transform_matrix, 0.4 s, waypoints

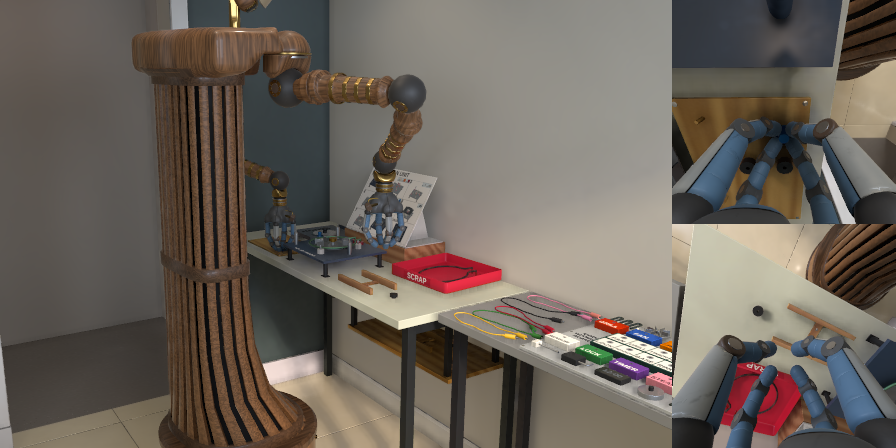R 376 -386 179, 0 0 -100, 43 91 0, 36, tips 0 -28 179, 27 0 178, 0 27 178, -28 0 179. L 382 272 27, 0 0 -100, -78 -63 0, 15, tips 0 17 179, 18 0 179, 0 -17 179, -17 0 180. Base. Camera -1232 -2185 789, 60 77 -22, 79 -61 0
right matrix: -0.905 0.425 -0.002 0.376 0.425 0.905 0.002 -0.386 0.002 0.001 -1.000 0.179; gripper: 0.036; thumb: 0.000 -0.028 0.179; index: 0.027 0.000 0.178; middle: 0.000 0.027 0.178; ring: -0.028 0.000 0.179
left matrix: 0.629 -0.778 -0.004 0.382 -0.778 -0.628 -0.003 0.272 0.000 0.005 -1.000 0.027; gripper: 0.015; thumb: 0.000 0.017 0.179; index: 0.018 0.000 0.179; middle: 0.000 -0.017 0.179; ring: -0.017 0.000 0.180
base: 0.000 0.000 0.000

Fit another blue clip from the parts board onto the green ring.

right matrix: -0.905 0.425 -0.001 0.376 0.425 0.905 0.003 -0.386 0.002 0.002 -1.000 0.179; thumb: 0.000 -0.028 0.178; index: 0.028 0.000 0.179; middle: 0.000 0.028 0.179; ring: -0.028 0.000 0.178
left matrix: 0.629 -0.778 -0.004 0.382 -0.778 -0.629 -0.003 0.272 0.000 0.005 -1.000 0.027; gripper: 0.000; thumb: 0.000 0.011 0.177; index: 0.011 0.000 0.176; middle: 0.000 -0.009 0.176; ring: -0.009 0.000 0.176
